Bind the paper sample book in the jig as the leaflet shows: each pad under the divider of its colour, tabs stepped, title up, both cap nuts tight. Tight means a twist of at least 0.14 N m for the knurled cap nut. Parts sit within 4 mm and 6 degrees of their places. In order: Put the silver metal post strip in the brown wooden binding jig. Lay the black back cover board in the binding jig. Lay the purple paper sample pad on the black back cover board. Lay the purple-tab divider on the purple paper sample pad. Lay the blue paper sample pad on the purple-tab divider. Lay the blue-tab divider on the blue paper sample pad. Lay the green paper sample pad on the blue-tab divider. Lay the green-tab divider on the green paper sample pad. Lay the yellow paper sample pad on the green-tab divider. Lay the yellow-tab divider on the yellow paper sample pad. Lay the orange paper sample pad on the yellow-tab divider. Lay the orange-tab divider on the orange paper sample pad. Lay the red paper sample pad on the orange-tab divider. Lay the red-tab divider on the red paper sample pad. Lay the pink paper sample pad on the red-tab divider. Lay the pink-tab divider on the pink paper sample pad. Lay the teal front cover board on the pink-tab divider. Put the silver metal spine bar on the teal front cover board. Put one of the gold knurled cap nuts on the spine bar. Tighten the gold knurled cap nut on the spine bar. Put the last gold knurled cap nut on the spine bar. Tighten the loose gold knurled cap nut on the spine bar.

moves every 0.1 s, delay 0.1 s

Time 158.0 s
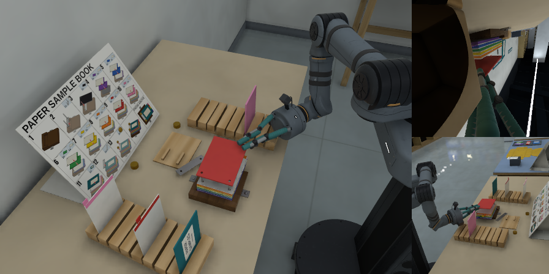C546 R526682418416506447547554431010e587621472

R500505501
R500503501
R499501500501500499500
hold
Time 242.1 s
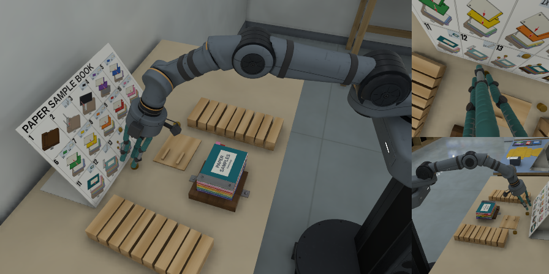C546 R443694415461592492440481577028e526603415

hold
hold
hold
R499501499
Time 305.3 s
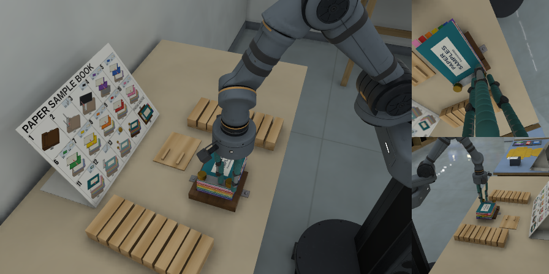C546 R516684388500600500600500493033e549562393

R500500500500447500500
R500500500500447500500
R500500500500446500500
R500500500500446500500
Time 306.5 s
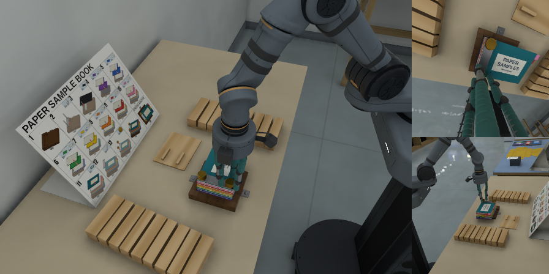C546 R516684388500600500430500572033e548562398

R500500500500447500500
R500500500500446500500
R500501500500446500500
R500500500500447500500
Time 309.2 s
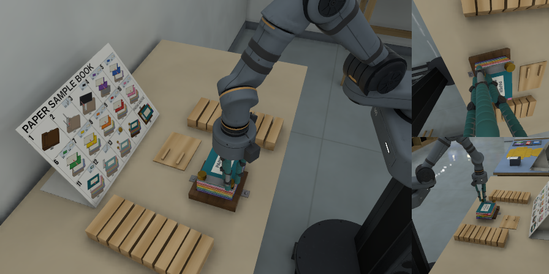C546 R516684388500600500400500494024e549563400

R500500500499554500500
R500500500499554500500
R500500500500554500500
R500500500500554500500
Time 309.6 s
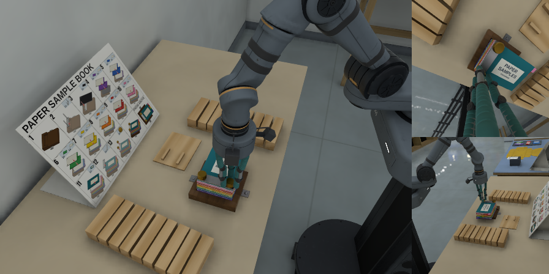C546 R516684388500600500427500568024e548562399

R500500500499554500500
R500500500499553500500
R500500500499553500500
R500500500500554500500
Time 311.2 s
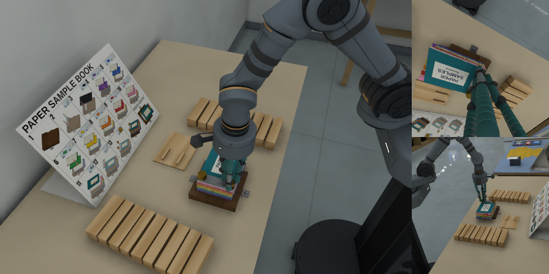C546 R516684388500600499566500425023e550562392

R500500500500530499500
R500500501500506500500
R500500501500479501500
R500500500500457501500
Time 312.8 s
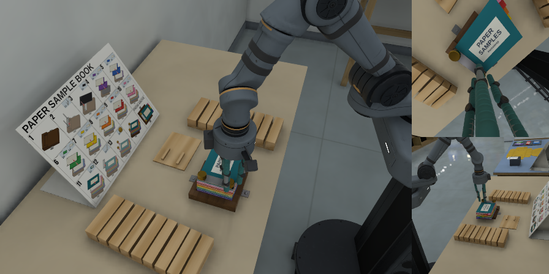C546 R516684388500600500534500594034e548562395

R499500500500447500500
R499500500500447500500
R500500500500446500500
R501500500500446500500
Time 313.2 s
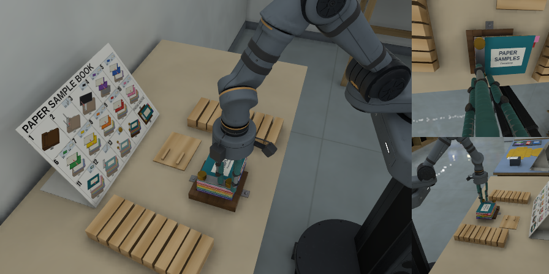C546 R516684388500600500456500590034e548562397

R500500500500447500500
R500500500500447500500
R500500500501447500500
R500500500501447500500
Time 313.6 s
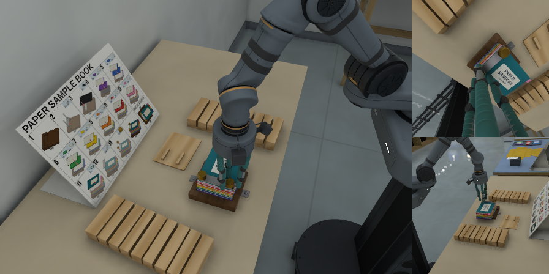C546 R516684388500600499405500531034e548562399

R500500500500446500500
R500500500500446500500
R500500500500447500500
R500500500500447500500
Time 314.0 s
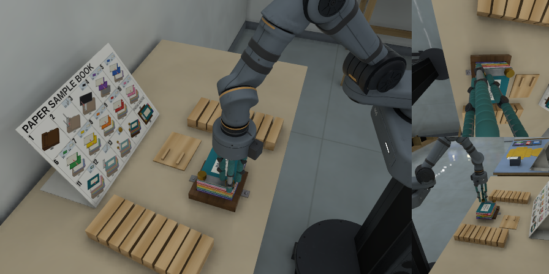C546 R516684388500600500412500453034e549563400

R500500500500447500500
R500500500500450500484
R500500500500467500500
R500500500500486500500
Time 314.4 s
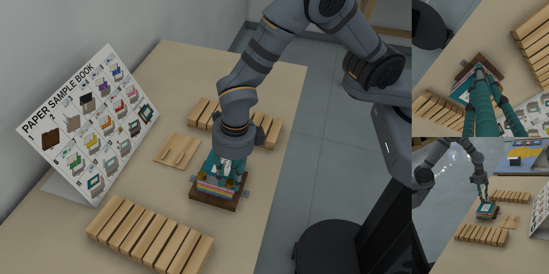C546 R516684388500600500467500405031e549564402

hold
hold
R500500500500500500500
R500500500500500500493
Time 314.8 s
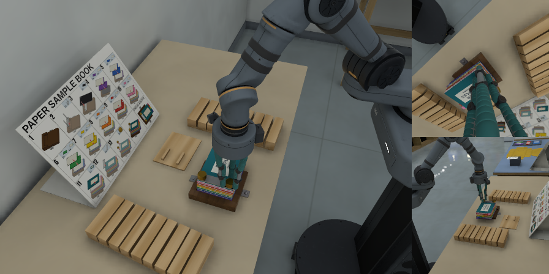C546 R516684388500600500474500404023e549564402

R500500500500500500504
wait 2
R500500500500501500492
R500500500500506500500
R500500500500524500500
R500500500500543500500
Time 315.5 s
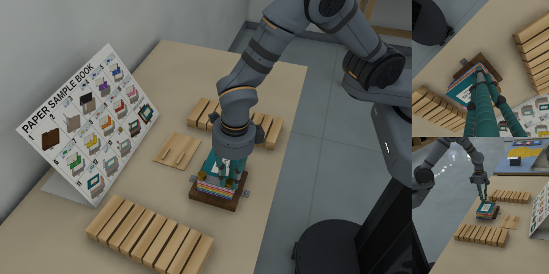C546 R516684388500600500466500406023e549564402

R500500500500552500500
R500500500500553500500
R500500500500553500500
R500500500499554500500
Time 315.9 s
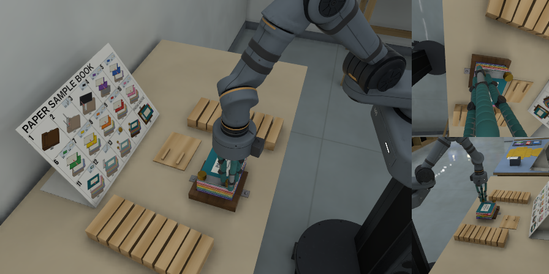C546 R516684388500600500410500456023e549563401

R500500500499554500500
R500500500499553499500
R500500500500553499500
R500500500500554500500e498498493
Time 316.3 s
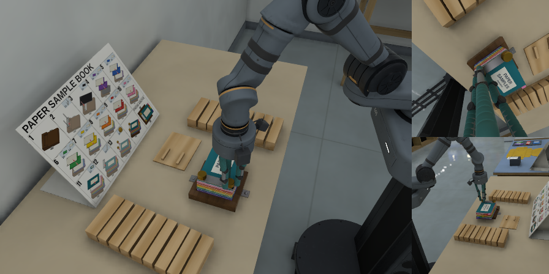C546 R516684388500600500406501534023e549563400

R500500500500554500500
R500500500499554500500
R500500500500553500500
R500500500500553500500
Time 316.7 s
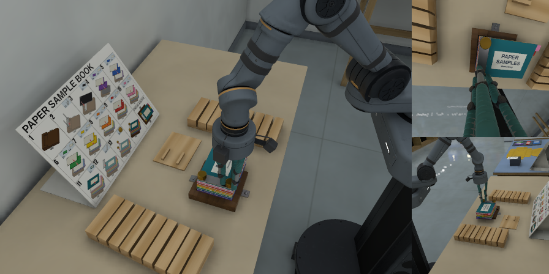C546 R516684388500600500460501592023e548562397

R500500500500554500500
R500500500500554500500
R500500500500554500500
R500500500500553500500
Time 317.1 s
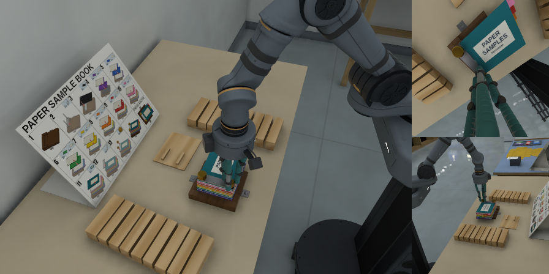C546 R516684388501600500539500592023e548562396

R500500500500553500500
R500500500500554500500
R500500501500554501500
R500500501500553500500
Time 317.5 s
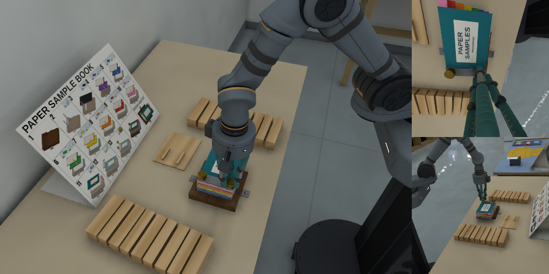C546 R516684388500600499593500536023e548562394

R500500500500553500500
R500500500500554500500
R500500500500554500500
R500500500500554500500
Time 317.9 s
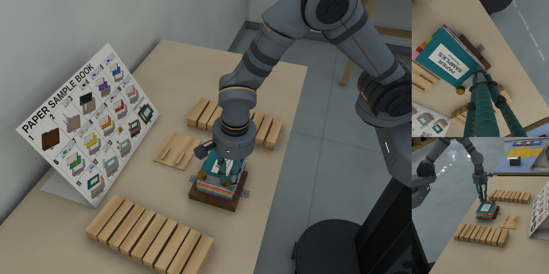C546 R516684388500600499591500458023e549562392

R500500500500553500500
R500500500500549500510
R500500500500531500500
R500500500500507500500
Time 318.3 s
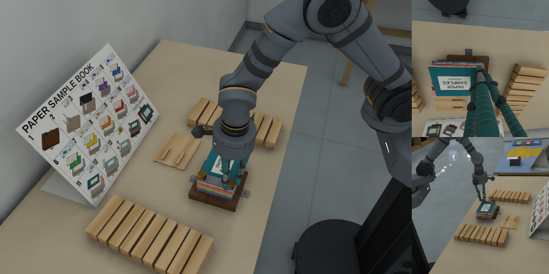C546 R516684388500600499538500408026e550562390

R500500500500479500500
R500500500501457500500
R500500500501448500500
R500500500500446500500
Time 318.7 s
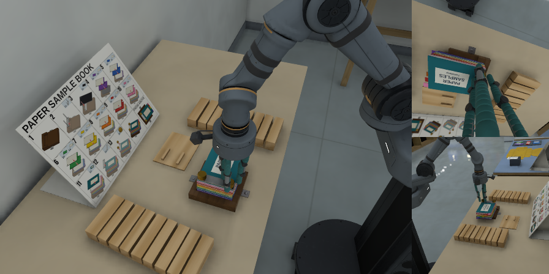C546 R516684388500600500571500429033e550562391

R500500500500447500500
R500500501500447500500
R500500500500447500500
R500500500500447500500
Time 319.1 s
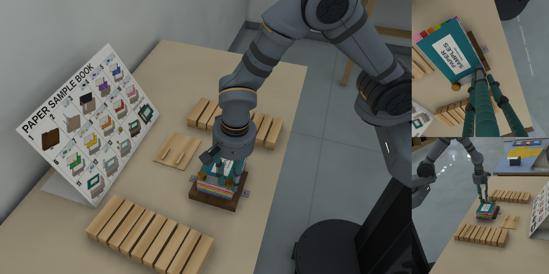C546 R516684388500600500600500501033e549562392

R500500500500447500500
R500500500500447500500
R500500500500447500500
R500500500500447500500
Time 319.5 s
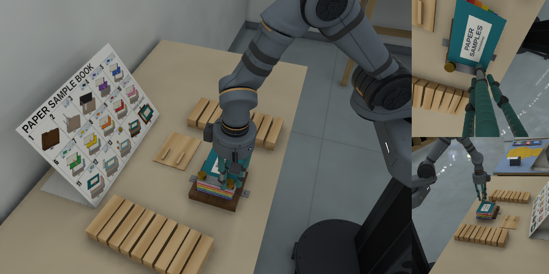C546 R516684388500600500569500573033e548562394

R500500500500447500500
R500500500500447500500
R500500500500447499500
R500500500500447499500
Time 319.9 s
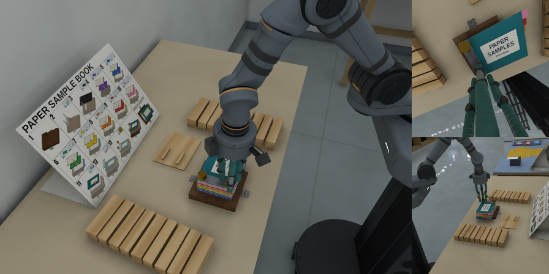C546 R516684388500600500496500600033e548562396

R499500500500447500500
R500501500500447500500
R500500500500447500500
R500500500500447500500
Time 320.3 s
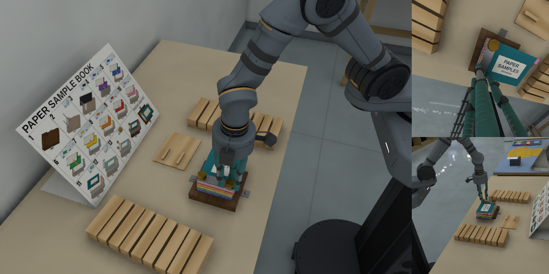C546 R516685388500600500425500566033e548562397

R500500500500447500500
R500500500500447500500
R500500500500446500500
R500500500500450500484
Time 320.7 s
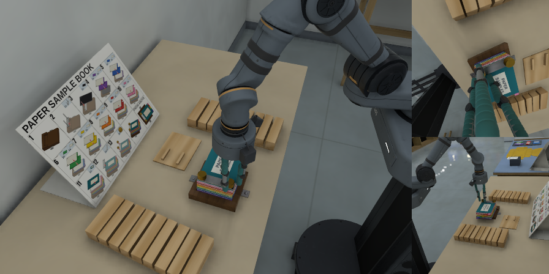C546 R516684388500600500400500493033e548563399

R500500500500468500500
R500500500500486500500
hold
hold
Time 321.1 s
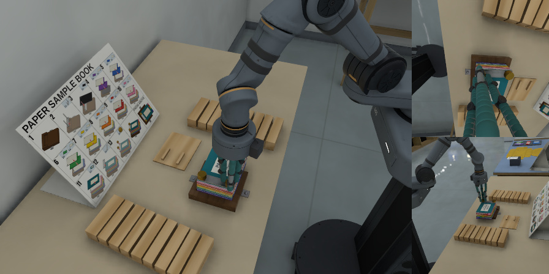C546 R516684388500600500412500453024e549563400

hold
R500500500500500500492
hold
hold
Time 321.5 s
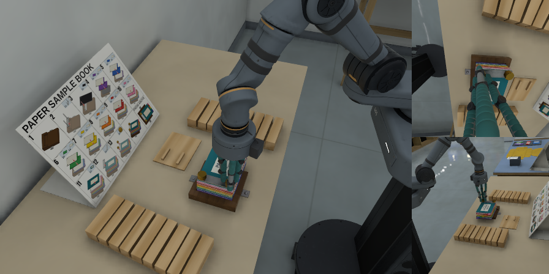C546 R516685388500600500412500453023e548563400

R500500500500501500500
R500500500500506500500
R500500500500523500500
R500500500500540500500
R500500500500548500500
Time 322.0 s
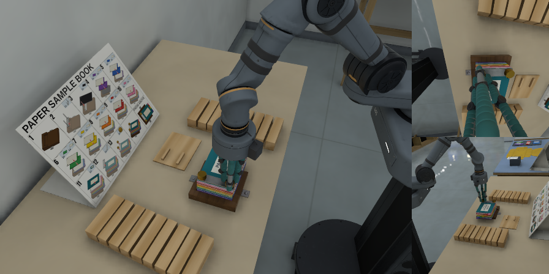C546 R516685388500600500405500467023e548563400

R500500500499550500500
R500500500499550500500
R500500500500550500500
R500500500500550500500
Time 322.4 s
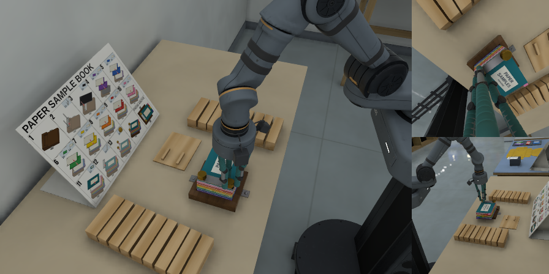C546 R516685388500600500408500539023e548562399

R500500500499550500500
R500500500499550500500
R500500500499550500500
R500500500500550500500
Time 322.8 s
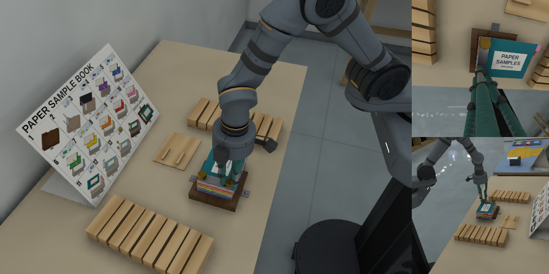C546 R516685388500600499460501592023e548562397

R500500500500550500500
R500500500500550500500
R500500500500549500500
R500500500500543500500
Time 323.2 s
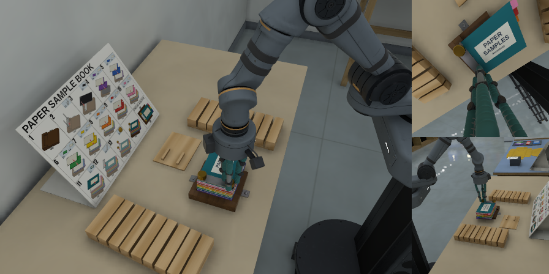C546 R516685388500600500533500594023e548562396

R500500500500536500500
R500500500500533500500
R500500500500533500500
R500500500500533500500
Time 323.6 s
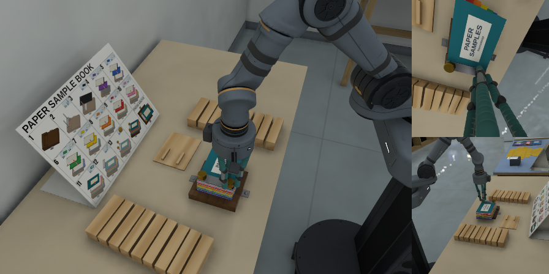C546 R516685388501600499580500560023e548562394

R500500500500533501500
R500500500500534501500
R500500501500534500500
R500500501500534500500
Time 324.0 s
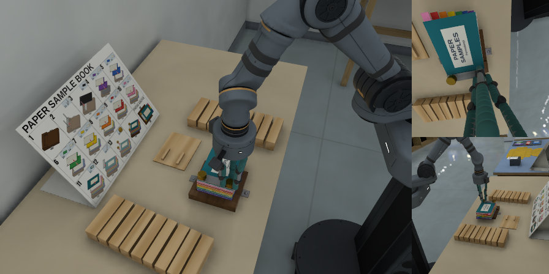C546 R516685388500600499599500515023e548562393

R500500501500533500500
R500500500500496500500
hold
hold
